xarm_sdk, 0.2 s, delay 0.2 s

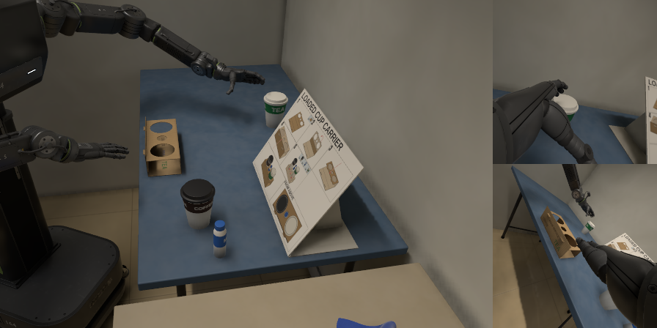R 387 -60 878, 9 19 -98, 39 90 21, 25, tips 47 87 63, 23 120 81, 4 129 85, -15 122 81, -33 101 74. L 618 510 920, 70 -56 -45, -69 -70 -19, 81, tips 13 31 89, 17 -110 90, 3 -111 91, -10 -111 88, -26 -106 69. Base. Camera 1040 -797 1550, -25 78 -57, 94 33 4
right.set_servo_cartesian([386.7, -60.1, 878.3, 168.1, 0.2, 156.3])
right.set_gripper_position(265)
right.move_thumb(46.9, 87.0, 62.6)
right.move_index(22.7, 120.4, 80.8)
right.move_middle(3.7, 129.1, 85.2)
right.move_ring(-15.3, 121.9, 81.4)
right.move_little(-32.9, 101.5, 74.0)
left.set_servo_cartesian([618.1, 509.6, 920.1, -157.4, -60.6, -64.3])
left.set_gripper_position(850)
left.move_thumb(12.5, 31.4, 89.0)
left.move_index(17.5, -110.2, 89.7)
left.move_middle(3.0, -111.1, 90.7)
left.move_ring(-10.1, -110.7, 87.8)
left.move_little(-26.0, -105.8, 69.0)
base.move(0.0, 0.0, 0.0)

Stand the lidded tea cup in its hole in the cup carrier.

right.set_servo_cartesian([390.9, -60.6, 876.3, 168.2, 0.0, 156.3])
right.set_gripper_position(269)
right.move_ring(-15.5, 121.7, 81.6)
right.move_little(-33.7, 102.8, 71.8)
left.set_servo_cartesian([622.6, 508.4, 916.9, -157.7, -60.5, -64.1])
left.move_thumb(12.5, 31.6, 88.9)
left.move_index(17.2, -109.8, 90.0)
left.move_middle(3.0, -111.2, 90.6)
left.move_ring(-10.1, -110.8, 87.7)
left.move_little(-25.7, -105.9, 68.9)
base.move(74.4, -4.8, 5.2)
